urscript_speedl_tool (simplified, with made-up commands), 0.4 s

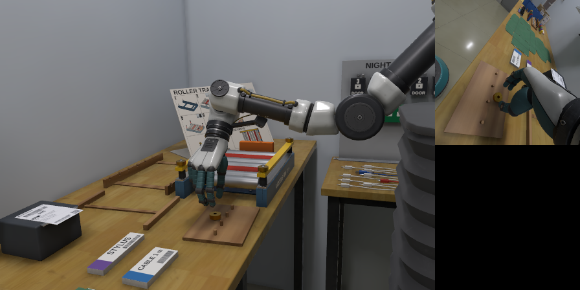R -20 316 834, 0 100 0, -45 0 -89, 36, tips 15 21 124, 24 72 125, 6 72 125, -10 40 66, -22 40 59. Base. Camera 380, -1 22 97, 100 4 0

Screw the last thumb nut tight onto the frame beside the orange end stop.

speedl(in_tool([-0.003, -0.002, 0.082, 0.00, 0.00, 0.02]), a=5)
rq_move(159)
set_thumb([0.000, 0.000, 0.000])
set_index([0.000, 0.000, 0.000])
set_middle([0.000, 0.000, 0.000])
set_ring([0.000, 0.000, 0.000])
set_little([0.000, 0.000, 0.000])
set_base([0.000, 0.000, 0.000])
